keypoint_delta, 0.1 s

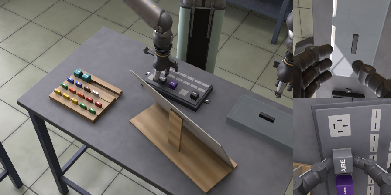R 56 1156 1109, 1 100 4, 55 -4 83, 23, tips 0 -20 144, 23 78 145, 0 21 145, -23 78 145. L 479 1020 919, 4 100 6, -54 7 -84, 29, tips 0 24 145, 23 -23 147, 0 -23 147, -23 -23 147. Base. Camera 2075, -1 76 66, 100 1 0

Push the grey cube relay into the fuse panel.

R500500500503500505498500497t500499500i500500500m500499501r500500500 L500499500497501496502500503t500500500i500500500m500500500r500500500 B500500500
